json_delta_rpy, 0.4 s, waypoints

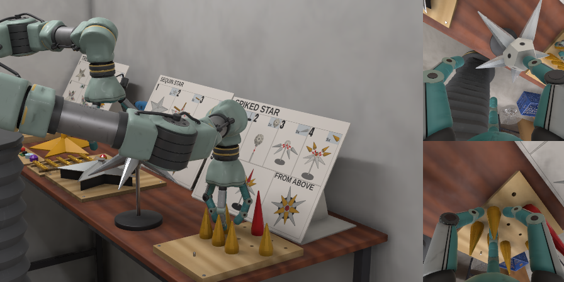R 596 -306 30, 0 0 -100, 7 -100 0, 39, tips 0 -28 146, 24 14 147, -24 14 147. L 464 -42 202, 5 -4 -100, 78 -63 6, 114, tips 0 65 147, 56 -33 146, -56 -32 147. Base. Camera -465 -1342 595, 68 69 -25, 72 -70 0

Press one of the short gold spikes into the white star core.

{"right": {"position": {"x": 1.2, "y": -0.6, "z": -2.4}, "rotation": {"roll": 0.0, "pitch": -0.1, "yaw": 0.0}, "grip": 0.21, "thumb": {"thumb_x": 0.0, "thumb_y": 3.5, "thumb_z": 0.0}, "index": {"index_x": -3.5, "index_y": -2.0, "index_z": 0.0}, "middle": {"middle_x": 4.5, "middle_y": -2.5, "middle_z": -1.0}}, "left": {"position": {"x": -2.7, "y": 1.0, "z": -13.2}, "rotation": {"roll": 2.4, "pitch": 3.0, "yaw": -0.4}, "grip": 0.78, "thumb": {"thumb_x": 0.0, "thumb_y": -5.5, "thumb_z": 1.9}, "index": {"index_x": 0.4, "index_y": -0.1, "index_z": -0.1}, "middle": {"middle_x": -0.5, "middle_y": -0.1, "middle_z": 0.4}}, "base": {"forward": -0.1, "left": 0.0, "turn_left": 0.0}}
